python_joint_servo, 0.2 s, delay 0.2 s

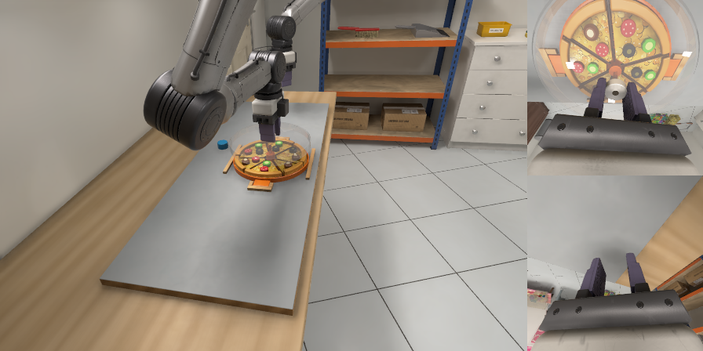R joints -5 69 -51 126 35 -65 19, 208 -341 127, 0 0 -100, 64 -77 0, 35. L joints 27 23 -99 118 23 -91 -86, 156 30 105, 0 0 -100, -9 -100 0, 29. Torso joints 581. Base. Camera -70 800 495, 26 -80 -54, -96 -27 -6
right.servo_j([-0.085, 1.202, -0.899, 2.196, 0.606, -1.136, 0.323])
right.gripper.move(0.035)
left.servo_j([0.469, 0.404, -1.724, 2.066, 0.403, -1.596, -1.501])
left.gripper.move(0.029)
torso.move(0.581)
base.move(0.000, 0.000, 0.000)

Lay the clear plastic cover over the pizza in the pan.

left.servo_j([0.459, 0.402, -1.733, 2.013, 0.390, -1.548, -1.513])
left.gripper.move(0.020)
